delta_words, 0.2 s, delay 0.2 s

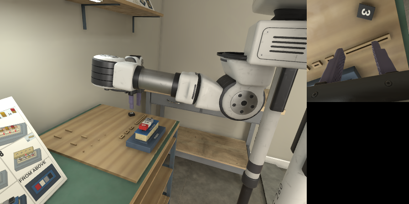R -80 352 869, 0 100 -1, 55 0 84, 48. Base. Camera 450, 2 36 93, 100 -5 0

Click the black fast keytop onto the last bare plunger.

R left 24 down 36 away 48 cw 26 B500500500
